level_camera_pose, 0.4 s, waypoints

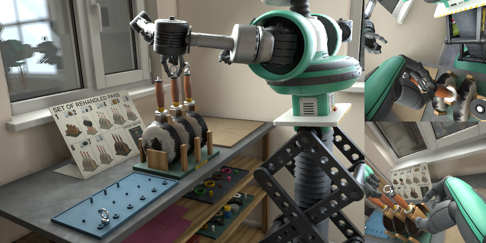R 186 107 1473, -50 47 -72, -82 0 57, 21, tips 14 22 125, 15 72 126, 6 43 74, -10 40 66, -22 39 59. L -41 132 1277, 1 100 3, -97 1 -23, 16, tips 18 -31 124, 25 -63 125, 5 -60 124, -10 -43 56, -22 -42 51. Base. Camera 490, -1 25 97, 100 6 0
R547527618450547428418500557021t500500500i500500500m500500500r500500500l500500500 L490533569501600503403501477016t500500500i500500500m500500500r500500500l500500500 B500500500

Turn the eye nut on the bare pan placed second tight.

R547527618450548428418500557021l500501500 L490533569501600501423502436023t499503500i500497500m500495501r501501500 B500499500
